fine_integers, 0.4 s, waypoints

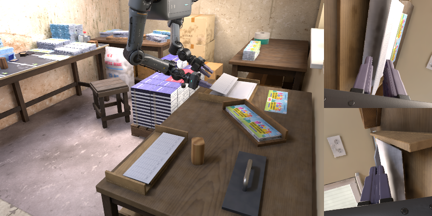R 265 48 76, 96 15 -22, -22 -3 -98, 1. L 195 190 101, 85 13 -52, 51 7 86, 22. Base. Camera 901 -1266 619, -54 72 -43, 80 59 -3
26457,4840,7551,-14480,12435,-9967,69,19539,18969,10135,14950,17368,9875,2242,0,0,0

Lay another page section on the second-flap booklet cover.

26455,4889,6154,-14723,12589,-9842,1270,19531,19011,10153,14953,17365,9875,2242,5,-18,0
